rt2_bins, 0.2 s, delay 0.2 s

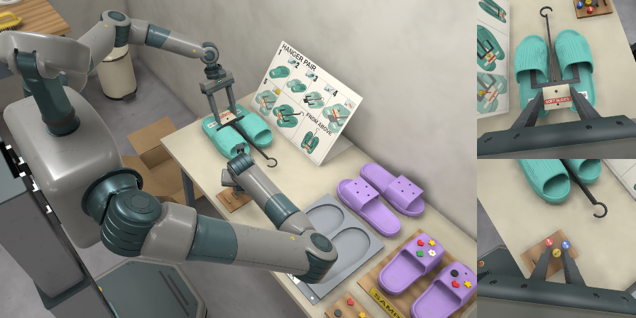R 502 -59 26, 23 26 -94, 75 -66 0, 30. L 660 262 51, 0 -40 -91, -100 -1 1, 69. Base. Camera -15 -706 1187, 39 51 -77, 80 -60 1

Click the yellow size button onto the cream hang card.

0 128 128 128 128 128 128 232 128 128 128 128 128 128 129 128 128 128
